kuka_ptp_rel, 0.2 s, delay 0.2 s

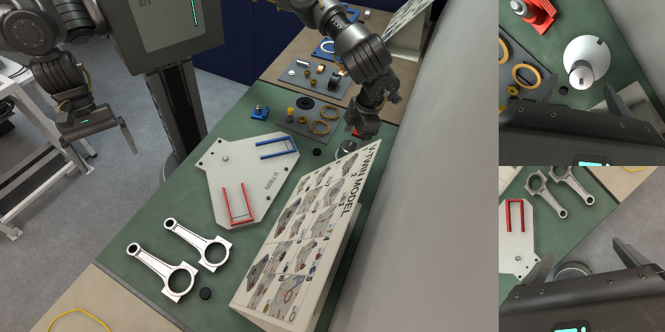R joints 134 51 -124 140 -70 -6 -1, 453 -336 198, 40 -3 -91, -8 -100 0, 110. L joints 99 7 -134 32 -73 41 -1, 698 284 100, 0 0 -100, 88 -47 0, 85. Torso joints 724. Base. Camera 984 -255 705, -51 31 -81, 55 84 -3

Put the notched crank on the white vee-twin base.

R: PTP_REL {A1 0.06, A2 0.16, A3 -0.02, A4 0.11, A5 -0.02, A6 -0.04, A7 -0.04}
L: PTP_REL {A1 -2.44, A2 0.36, A3 1.34, A4 -0.33, A5 1.76, A6 -2.22, A7 0.88}
